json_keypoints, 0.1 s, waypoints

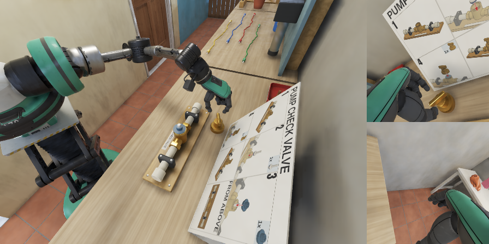R 547 -91 1047, 0 0 -100, 96 -30 0, 96, tips 15 -12 123, 21 106 124, 4 106 125, -13 107 122, -28 104 102. L 467 596 952, 1 0 -100, -72 -69 -1, 22, tips 14 -21 124, 15 -73 125, 6 -43 73, -10 -40 66, -22 -40 59. Base. Camera 755 261 1396, -55 35 -76, 59 81 -5
{"right": {"points": [547.0, -90.5, 1166.6, 491.6, -73.3, 1046.6, 602.4, -107.7, 1046.6], "thumb": [15.0, -12.0, 123.1], "index": [21.1, 105.6, 124.2], "middle": [4.0, 106.3, 125.3], "ring": [-12.5, 106.7, 121.6], "little": [-28.1, 104.4, 102.2]}, "left": {"points": [466.1, 595.3, 1071.6, 451.8, 581.3, 951.4, 482.4, 610.5, 951.8], "thumb": [14.5, -20.6, 124.4], "index": [14.7, -72.9, 125.3], "middle": [6.2, -43.0, 73.5], "ring": [-9.9, -40.3, 65.8], "little": [-21.8, -39.6, 59.1]}, "base": [0.0, 0.0, 0.000]}

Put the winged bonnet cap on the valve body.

{"right": {"points": [546.6, -90.4, 1166.5, 490.8, -73.4, 1046.7, 602.1, -106.3, 1046.3]}, "left": {"points": [468.9, 604.0, 1062.6, 454.7, 589.5, 942.4, 483.4, 621.1, 942.8], "thumb": [14.6, -20.0, 124.4], "index": [14.5, -72.4, 125.2], "middle": [5.9, -43.7, 73.2], "ring": [-9.9, -40.2, 65.6], "little": [-21.6, -39.6, 59.1]}, "base": [0.0, -0.3, 0.000]}
